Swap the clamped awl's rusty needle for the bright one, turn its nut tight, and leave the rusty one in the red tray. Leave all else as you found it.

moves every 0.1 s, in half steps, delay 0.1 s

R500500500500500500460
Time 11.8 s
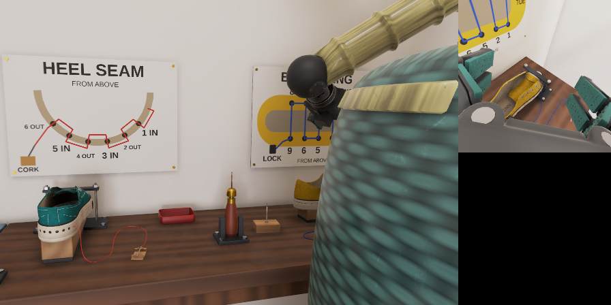C507 R572512475557546568572512432112e644428420

R489500493497498508460
R475502482491494519460
R462504471486490531500
R451506464483488541500
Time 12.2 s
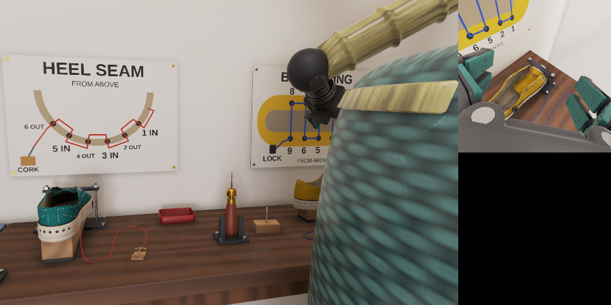C507 R568513473550554568573516433112e646428420

R443508458482486548500
R438508455480484550460
R436506453480484550467
R432506449480484550500e554544522
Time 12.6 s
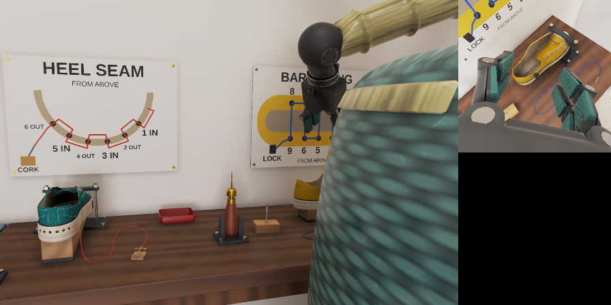C507 R554514462516577561570535438053e660436423

R423506444480484550500e542544527
R415506438480484550500e526538526
R408506431481486546500e506526526
R404506427483486541500e488518527
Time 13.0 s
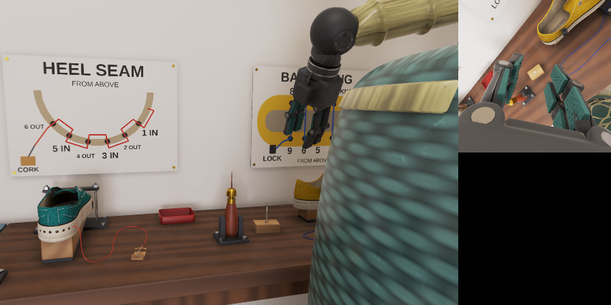C507 R536515448481585550562549439046e665443428

R413506436487488535500e480510526
R430506447488490527500e480508522
R455504465491494519500
R481502485
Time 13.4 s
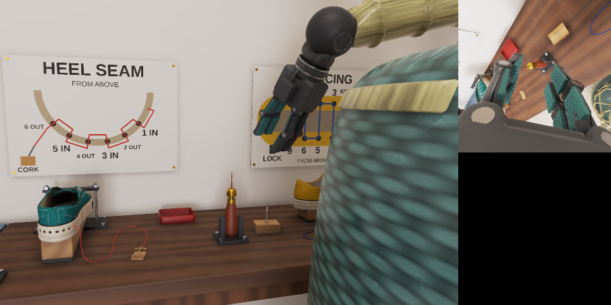C507 R521516437462583541555556438046e660444432

hold
hold
R485514509489500491500
R467528519480500479500
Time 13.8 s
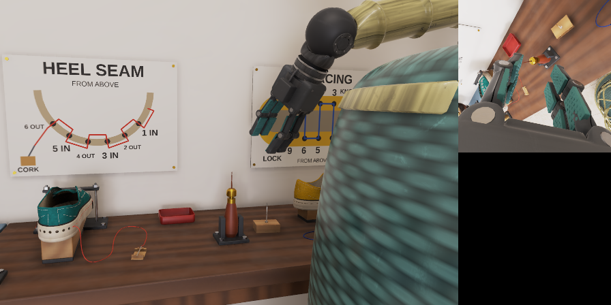C507 R521517437461583540555555438046e660444432

R450544530472500472500
R442552532465500467500
R440552535463500465500
R442552534465500467500e384542561
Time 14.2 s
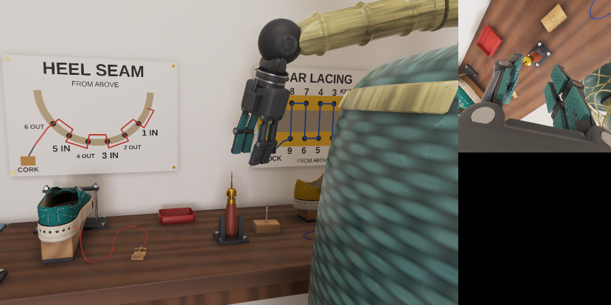C507 R508528444485598515566521427046e634447445

R456556525472500474500
R471562518481500481500
R486556507
R496548502
